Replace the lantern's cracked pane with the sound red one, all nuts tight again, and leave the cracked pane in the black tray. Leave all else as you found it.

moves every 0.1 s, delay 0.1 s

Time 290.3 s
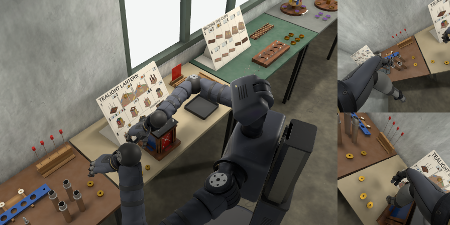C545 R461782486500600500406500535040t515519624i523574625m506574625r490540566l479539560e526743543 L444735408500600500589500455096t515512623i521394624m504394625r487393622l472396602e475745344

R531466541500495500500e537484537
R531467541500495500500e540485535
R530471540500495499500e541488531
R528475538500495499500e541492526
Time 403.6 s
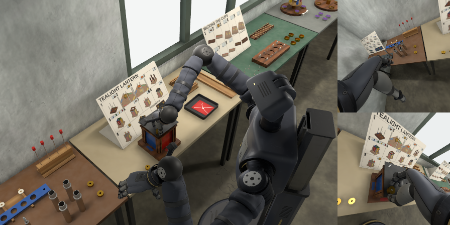C545 R483774498500600501456500590026t513525625i524565625m507566624r490543556l478542551e533696536 L472734391500600500597500474096t515512623i521394624m504394625r487393622l472396602e515745334

R500500500499447500500r500499503l501498505e528502542
R500500500500446500500t501501500i500501500m500501500r500497504l501499504
R501500500500447500500r500498504l501499504e530512542
R501500500499450500500
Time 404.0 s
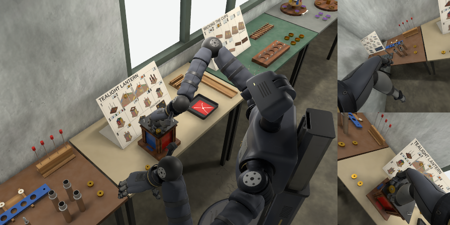C545 R484774498500600501405500531027t514525625i524567625m507567625r490540562l479539557e545697553 L472734391500600500597500474096t515512623i521394624m504394625r487393622l472396602e515745334

R500500501499453500500r500500502l500500502e525511528
R499500501499458500500r500500502
R499499500499463500500e513509514
R499500500498466500500
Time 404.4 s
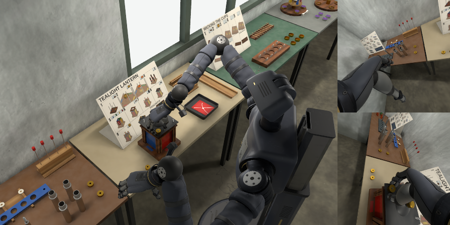C545 R484774498500600501404501471027t515526625i524568625m507568625r490539564l479539559e555702565 L472734391500600500597500474096t515512623i521394624m504394625r487393622l472396602e515745334

R499500500499466500500r500501501e501530514
R499500501499465500500e495546514
R499500501500463500500e491549509
R499501501500460500500e484550500
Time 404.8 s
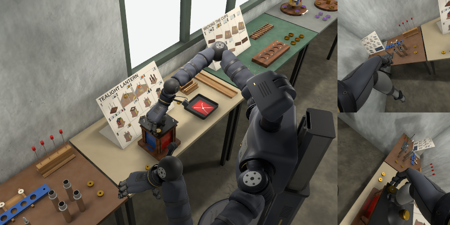C545 R484774498500600500436500423027t515526625i524568625m507568625r490540566l479539559e556714571 L472734391500600500597500474096t515512623i521394624m504394625r487393622l472396602e515745334

R500501500500453500500
R500501500500453500500
R500499499500461500500
R500499499500473500500
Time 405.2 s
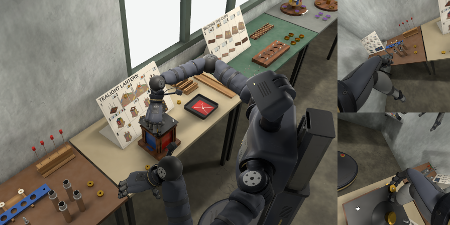C545 R483774498500600500495500400027t515526625i524568625m507568625r490540566l479539559e547730568 L472734391500600500597500474096t515512623i521394624m504394625r487393622l472396602e515745334

R500499500500487500500
hold
hold
hold
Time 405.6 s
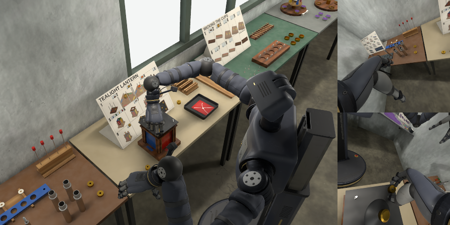C545 R484774498500600500513500401027t515526625i524568625m507568625r490540566l479539559e542732564 L472734391500600500597500474096t515512623i521394624m504394625r487393622l472396602e515745334

R500501500500501500500t500506500i500495500m500495500
hold
R500500500500502500500i500495500
R500500500500503500500i500500499m500501500
R500500501500504500500t501505498i500498499m500498499
